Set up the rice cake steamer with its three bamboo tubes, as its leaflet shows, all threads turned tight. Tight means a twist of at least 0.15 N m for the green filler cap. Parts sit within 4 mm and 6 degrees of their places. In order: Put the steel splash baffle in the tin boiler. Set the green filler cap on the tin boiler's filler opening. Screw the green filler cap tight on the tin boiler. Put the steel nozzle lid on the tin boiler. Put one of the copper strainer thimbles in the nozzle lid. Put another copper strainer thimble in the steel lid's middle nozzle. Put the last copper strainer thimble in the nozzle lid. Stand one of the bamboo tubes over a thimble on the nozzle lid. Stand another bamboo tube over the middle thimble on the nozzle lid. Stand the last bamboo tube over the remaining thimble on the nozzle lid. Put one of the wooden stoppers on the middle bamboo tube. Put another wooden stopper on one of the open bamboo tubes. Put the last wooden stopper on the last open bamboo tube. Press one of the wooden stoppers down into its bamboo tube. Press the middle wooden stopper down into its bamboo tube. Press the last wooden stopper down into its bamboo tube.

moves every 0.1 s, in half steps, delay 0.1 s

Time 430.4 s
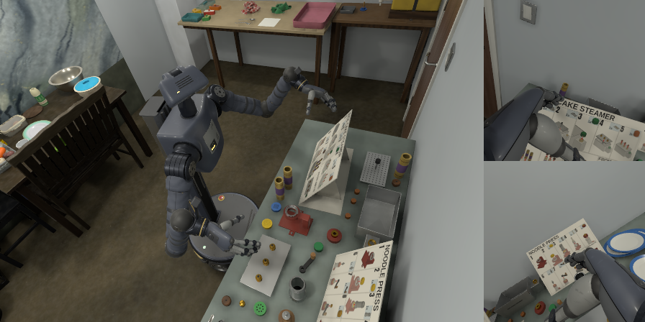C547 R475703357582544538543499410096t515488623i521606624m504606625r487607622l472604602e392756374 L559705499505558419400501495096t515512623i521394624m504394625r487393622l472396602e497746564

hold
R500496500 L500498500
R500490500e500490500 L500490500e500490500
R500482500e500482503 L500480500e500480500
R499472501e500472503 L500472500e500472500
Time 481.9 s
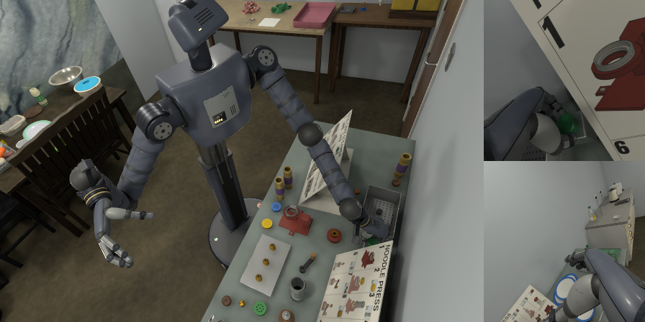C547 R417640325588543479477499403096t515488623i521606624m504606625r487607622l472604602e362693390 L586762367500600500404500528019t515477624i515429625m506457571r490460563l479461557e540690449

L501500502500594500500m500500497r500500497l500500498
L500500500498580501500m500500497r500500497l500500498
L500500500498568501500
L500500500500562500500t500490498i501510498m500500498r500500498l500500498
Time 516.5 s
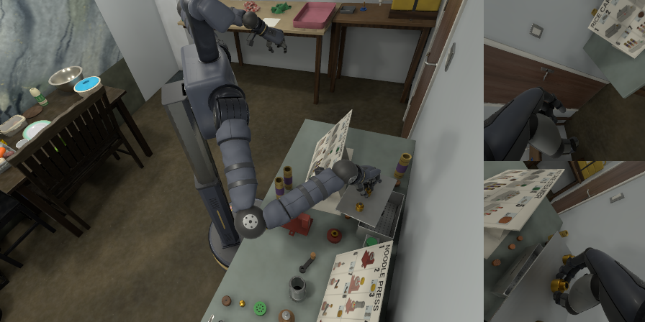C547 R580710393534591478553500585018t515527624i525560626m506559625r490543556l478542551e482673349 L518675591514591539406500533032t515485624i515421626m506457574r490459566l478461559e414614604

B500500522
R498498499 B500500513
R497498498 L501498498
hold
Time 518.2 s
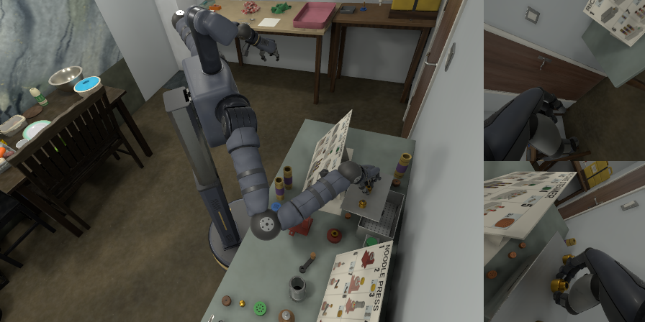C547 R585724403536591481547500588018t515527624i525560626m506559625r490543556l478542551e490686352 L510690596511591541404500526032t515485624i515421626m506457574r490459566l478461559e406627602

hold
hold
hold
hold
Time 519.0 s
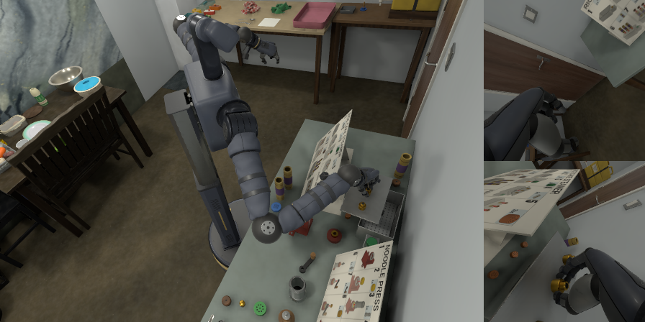C547 R587728403536591481547500588018t515527624i525560626m506559625r490543556l478542551e491690352 L510693596511591540404500526032t515485624i515421626m506457574r490459566l478461559e406632602

R559548495 L500500500
R561552494
R555552495
R536544495500498497500
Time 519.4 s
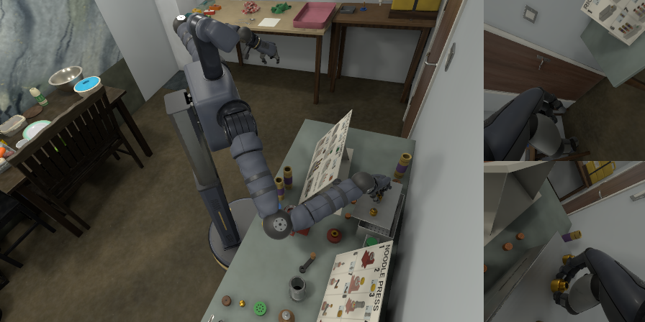C547 R599739402535592481547500588018t515527624i525560626m506559625r490543556l478542551e500695358 L510693596511591541404500526032t515485624i515421626m506457574r490459566l478461559e406631602

R516532499
R502516501
hold
hold
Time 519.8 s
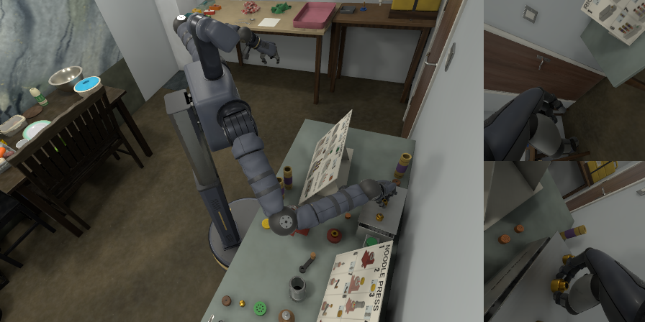C547 R604747401536591481546500589018t515527624i525560626m506559625r490543556l478542551e503699362 L510693596511591541404500526032t515485624i515421626m506457574r490459566l478461559e406631602

hold
R500498500
hold
E493500
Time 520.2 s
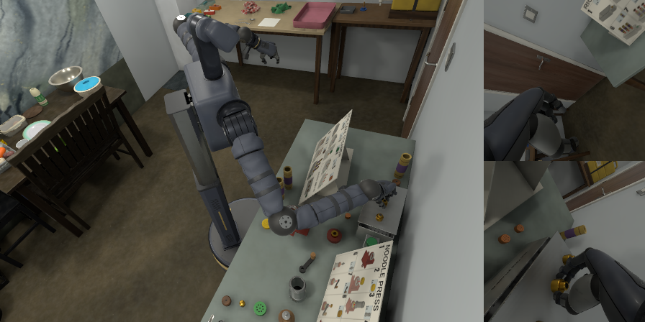C547 R604747401537591481546500589018t515527624i525560626m506559625r490543556l478542551e503699362 L510693596511591540404500526032t515485624i515421626m506457574r490459566l478461559e406631602

E472498
E441495
E408491
E380488
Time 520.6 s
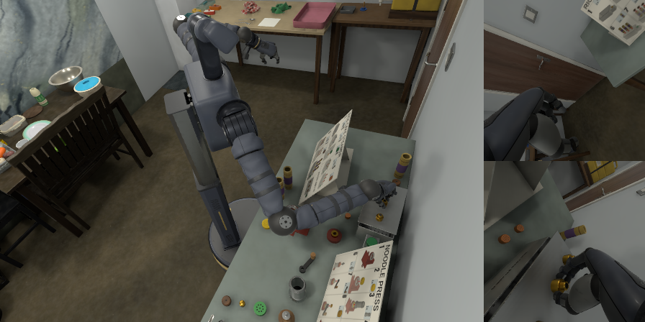C547 R604747401537591481546500589018t515527624i525560626m506559625r490543556l478542551e503699362 L510693596511591540404500526032t515485624i515421626m506457574r490459566l478461559e406631602

Ri497488495 E363487
E358487
E366488
E385489
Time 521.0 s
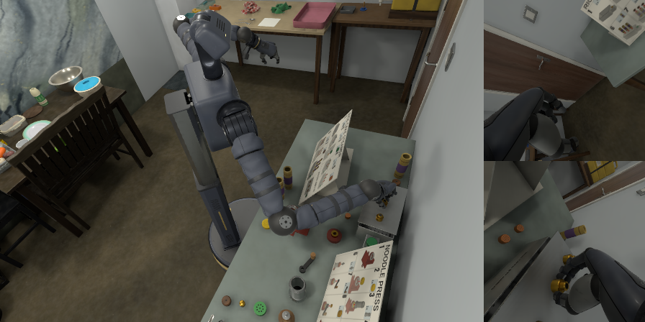C547 R604747401537591481546500589018t515527624i524560625m506559625r490543556l478542551e503699362 L510693596511591540404500526032t515485624i515421626m506457574r490459566l478461559e406631602

E415492
E451495
hold
hold
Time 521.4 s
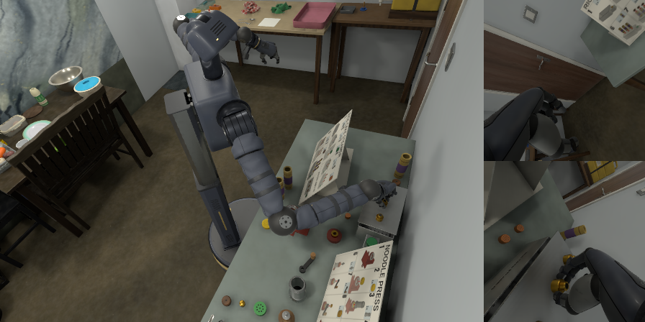C547 R604747401537591481546500589018t515527624i524560625m506559625r490543556l478542551e503699362 L510693596511591540404500526032t515485624i515421626m506457574r490459566l478461559e406631602

hold
hold
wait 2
R499510498503500501500
R501522497504500503500
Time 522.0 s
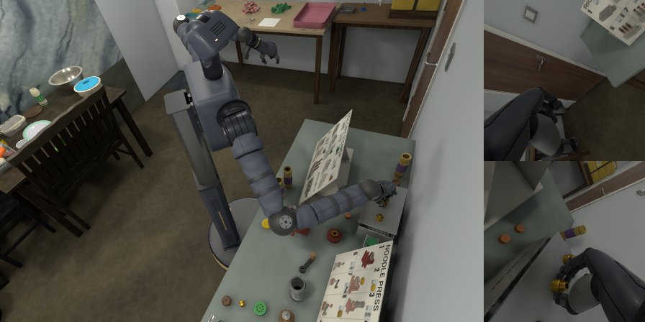C547 R604747401537591481546500589018t515527624i524560625m506559625r490543556l478542551e503699362 L510693596511591540404500526032t515485624i515421626m506457574r490459566l478461559e406631602

R501524497504500503500
R501518497
R500514500
R498512501
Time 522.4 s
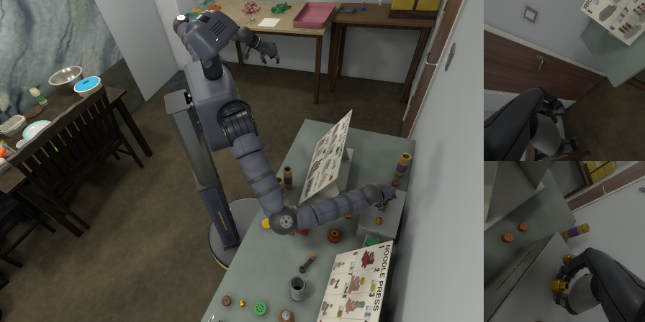C547 R604752400535592483546499589018t515527624i524560625m506559625r490543556l478542551e503701363 L510693596511591540404500526032t515485624i515421626m506457574r490459566l478461559e406631602

R498512501
R498512501
R498506501
hold
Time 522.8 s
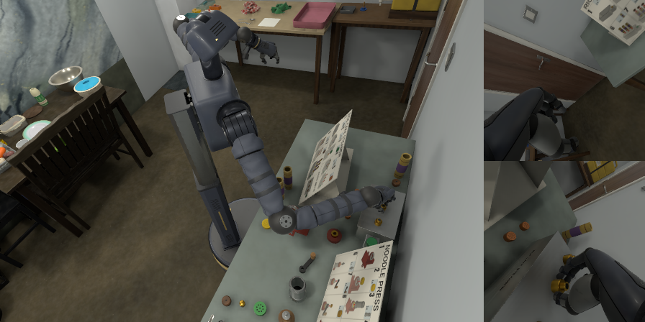C547 R604755401535592483546498589018t514527624i524559625m506559625r490543556l478542551e503702364 L510693596511591540404500526032t515485624i515421626m506457574r490459566l478461559e406631602

hold
R499504498t501517495i498492497m499490495
R499502498t500506499i499497499m500496498
R499500498t500499500i500501500m500501500
R500496500t500498500i500502500m500502500
R500478500t500497500i500503500m500503500
R500458500t500496500i500504500m500504500
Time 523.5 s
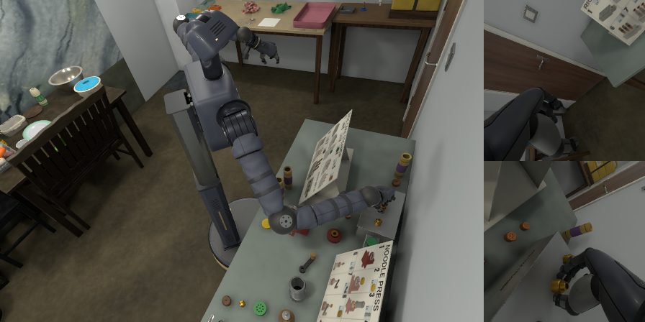C547 R604754401535592483546499589023t514524624i524562625m506561625r490543556l478542551e503702364 L510693596511591540404500526032t515485624i515421626m506457574r490459566l478461559e406631602

R500454500t500494500i500510500m500510500r500498503l500498504
R500462500t501498500r500497504l500499503
R500478500m500507500r500498506l501498506
Rl501500503
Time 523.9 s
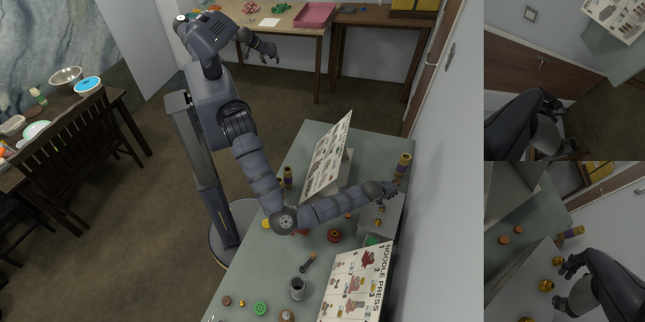C547 R604745400535592483546499589036t515520624i524571625m506571625r490541559l478540554e504699362 L510693596511591540404500526032t515485624i515421626m506457574r490459566l478461559e406631602

R500500500l500500503
Rr500500502l500500502
Rr500500502
Rr500500502
Ri500502500m500499500l500500501
Rt500493501i499510502m499491496
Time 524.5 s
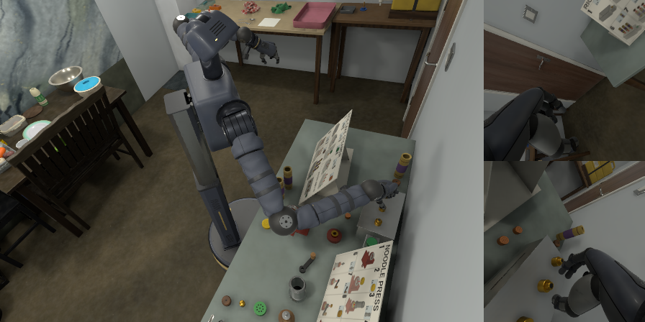C547 R604745400535592483546499589037t515521624i524572625m506573625r490540564l478540558e504698361 L510693596511591540404500526032t515485624i515421626m506457574r490459566l478461559e406631602

Rt500481502i496522502m499479480
Rt500472499i494525499m500473461r500500501
Rt500475497i492522496m501482457l501500501
Ri495512496
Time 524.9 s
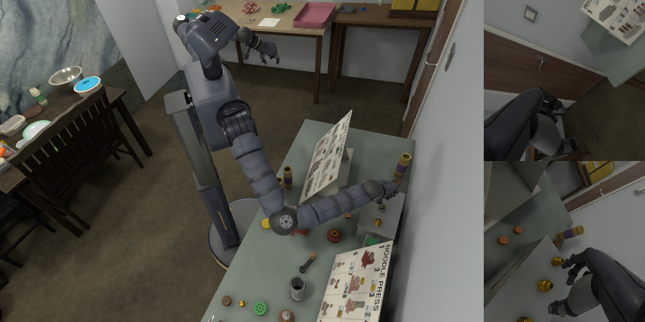C547 R604745400535592483546499589054t515503626i520593627m505550603r490540565l478540559e504698361 L510693596511591540404500526032t515485624i515421626m506457574r490459566l478461559e406631602

Rm501499491
Rm500500497
Rm500500498
Rt500506501i499495501
R484492503t500516502i499483502
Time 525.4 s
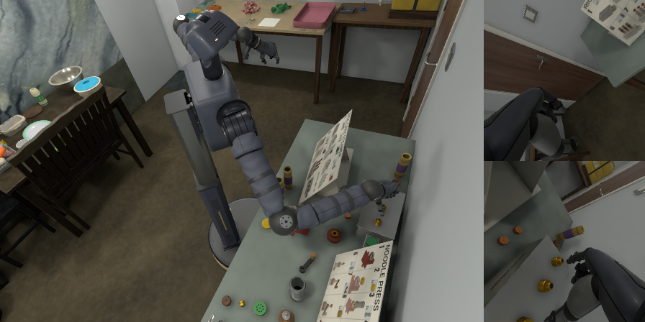C547 R604745400535592483546499589071t515488623i515605623m506544575r490540566l479540560e504698361 L510693596511591540404500526032t515485624i515421626m506457574r490459566l478461559e406631602

R465482510t500516501i500482502
R443482516499504498500t500513500i500486500e457490478
R425492520t500511500i500489500e443496478
R425520520497504499500t500514500i500488500
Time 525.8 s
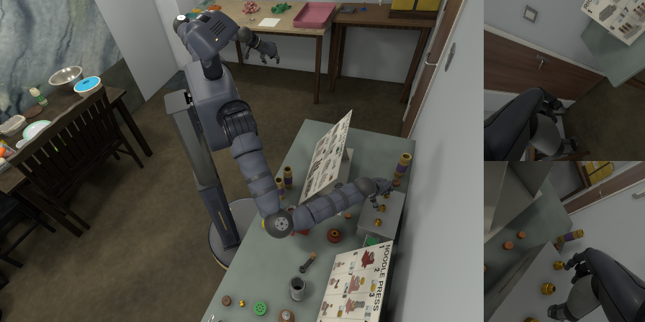C547 R597742402536592482547499588045t515505624i515587625m506543574r490540566l479540560e498696358 L510693596511591541404500526032t515485624i515421626m506457574r490459566l478461559e406631602

R436550519497506499500t500505500i500495500
R448572516t501508499i501494499m500500499r500500499l500500499
R457580512499504498500t500502500i500495500m500501500r500499500l500499500
R463580511497504499500t500503500m500500501r500500501
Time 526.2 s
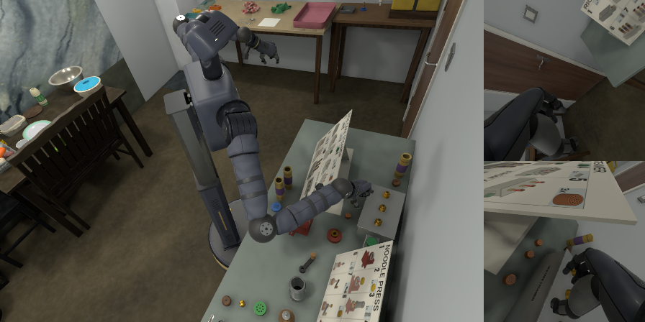C547 R583752406536591480550499587030t515516624i515577625m506543574r490540566l479540560e486700357 L510693596511591540404500526032t515485624i515421626m506457574r490459566l478461559e406632602

R465576510t500503500m500500501r500500501
R477562507499502498500t500504500i500496500m500499500
R488548503t501512498i502488498m500500497r500500497l500501498
R496528502t500501500i500499500m500500499r500500499l501500500
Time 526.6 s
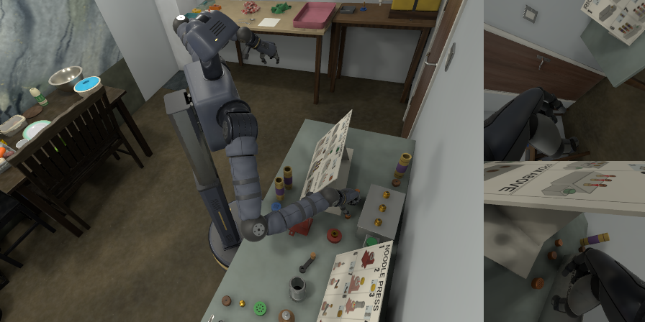C547 R576768408536591478552500585023t515520624i515572625m506543575r490540566l479539560e478707362 L510693596511591540404500526032t515485624i515421626m506457574r490459566l478461559e406632602

Ri500504500m500500501
Rr500500501l500500501
Rr500500501
hold
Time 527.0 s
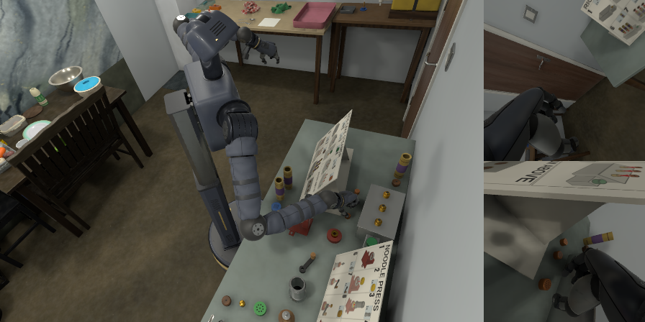C547 R575771408536591478552500585021t515522624i516572625m506543574r490540565l479539559e478708364 L510693596511591540404500526032t515485624i515421626m506457574r490459566l478461559e406632602

hold
R502500499
hold
R502500499
hold
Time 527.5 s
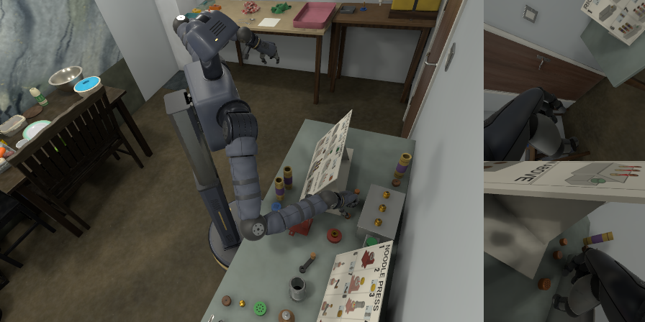C547 R575771408536591478552500585022t515521624i516573625m506543575r490540566l478539560e478708363 L510693596511591540404500526032t515485624i515421626m506457574r490459566l478461559e406632602

hold
R500516500t500503500i499499500
R500534500i500499500m500500499
R500538500t500507499i500494499m500500497r500501498l501500498e500516518
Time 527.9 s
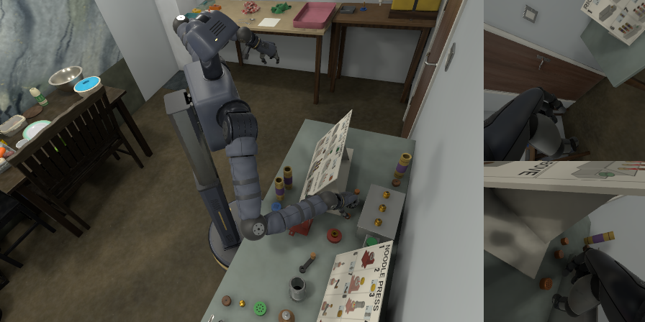C547 R575774408536591478552500585021t515522624i515572625m506543575r490540566l478539560e478708364 L510693596511591540404500526032t515485624i515421626m506457574r490459566l478461559e406632602

R500534500t500504500i500496500m500501500r500501500l501500500e499514516
R500526500t500503500r500500501
R500518500t500502501i500498501m500500502l500500501
R500508500t500503500i500497500
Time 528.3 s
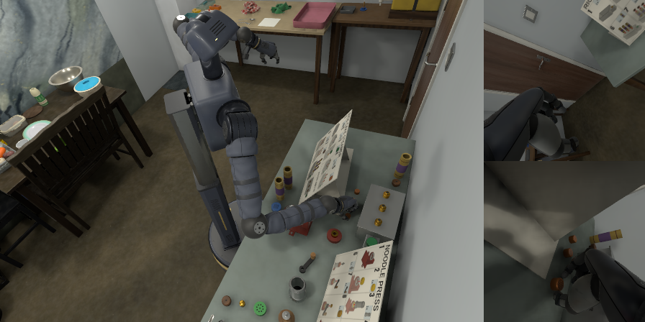C547 R576780408536591478552500585014t515527624i515569625m506544574r490540566l479539559e479711367 L510693596511591540404500526032t515485624i515421626m506457574r490459566l478461559e406631602

Rt500504500i500496500
Rt500504500i500495500
Rt500499500i499500500
Rt500503499i500496499m500500499r500500499l500500499
Rt500507498i501494498m500500497r500500497l500500497
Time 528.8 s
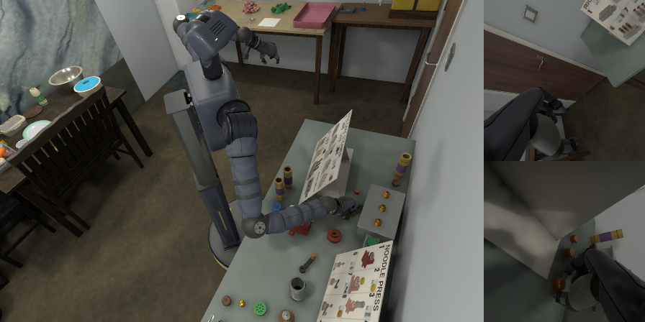C547 R576781408536591478552500585011t515529625i515566626m506543575r490540566l479539560e479711367 L510693596511591540404500526032t515485624i515421626m506457574r490459566l478461559e406631602

Rl501500497
Rt500507498i501493498m500500497r500500497
R499496498m500500497r500500497l501501498
R499476498i501494499m500500497r500500497l500500498
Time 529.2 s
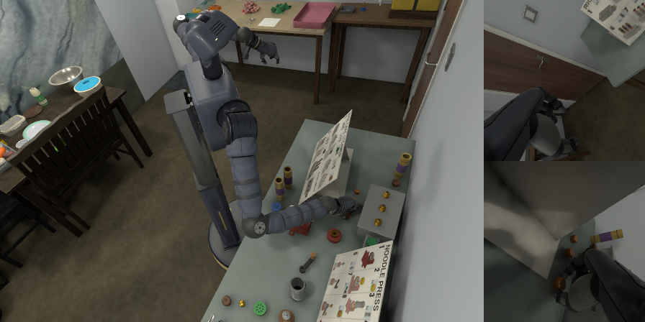C547 R576781408536591478552500585009t515530624i515565625m507543572r490540563l479539557e479711367 L510693596511591540404500526032t515485624i515421626m506457574r490459566l478461559e406631602

R497454495m500500497r500500497l500500498
R494432483m500500497r500500497l500500498
R489418472500502500500
R487414464t501506499m500500497r500501498l500501498e482450458
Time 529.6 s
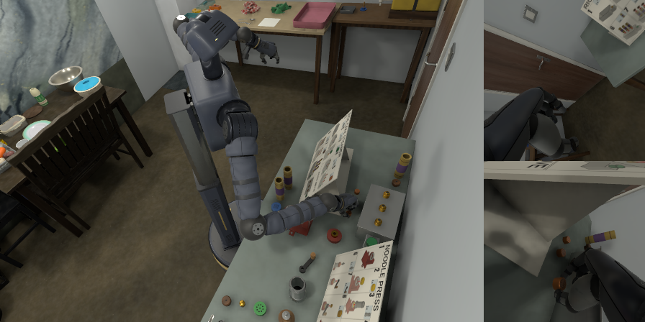C547 R575772406537590478552500585009t515531624i516565625m507544568r490540560l479540554e477707363 L510693596511591540404500526032t515485624i515421626m506457574r490459566l478461559e406631602

R486414460501502502500e482444458
R487414458e485440459
R492418455m500501499r499501499l500501500
R504426447498502501500
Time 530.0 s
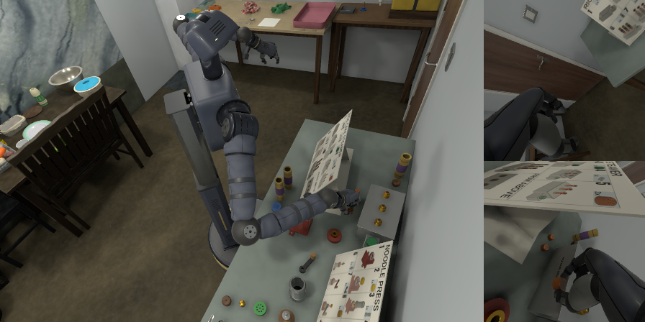C547 R572752398536591478553499585009t515530624i516565625m507544565r490541558l479540552e473695353 L510693596511591540404500526032t515485624i515421626m506457574r490459566l478461559e406631602

R518438440
R546464447500502500500
R574488460
R589502482
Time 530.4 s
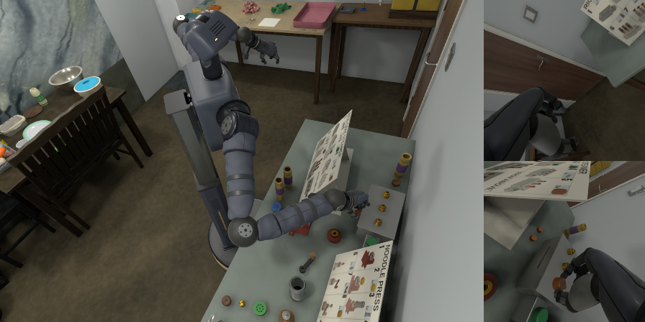C547 R576740386535591477554500584010t515530624i516565625m507544564r490542558l478541552e475684348 L510693596511591540404500526032t515485624i515421626m506457574r490459566l478461559e406631602

R587508501498502501500
R562514506
R531520505
R509516505
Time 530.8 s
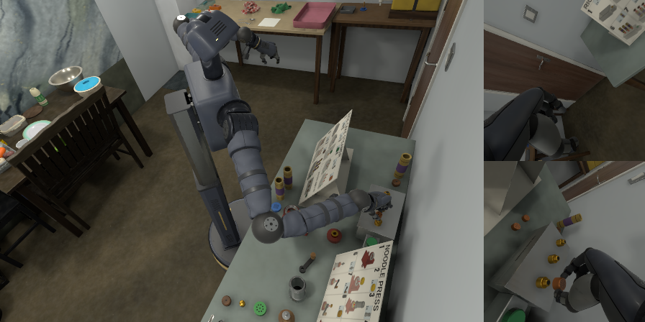C547 R594741384535591476555501583010t515530624i516565625m507545564r490542558l478541552e492681348 L510693596511591541404500526032t515485624i515421626m506457574r490459566l478461559e406631602

hold
hold
hold
hold
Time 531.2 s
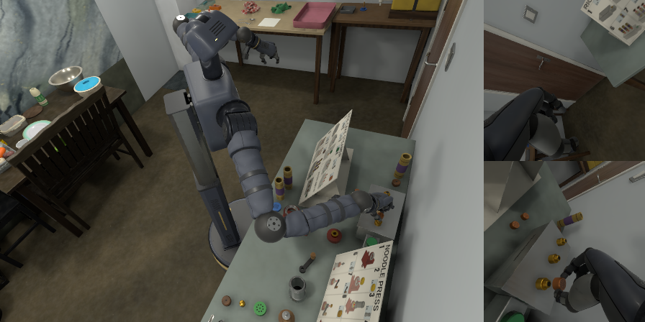C547 R595743385535591476555500583010t515530624i516565625m507545564r490542558l478541552e494683349 L510692596511591541404500526032t515485624i515421626m506457574r490459566l478461559e406631602

hold
R499514498
R501526497
R502528499
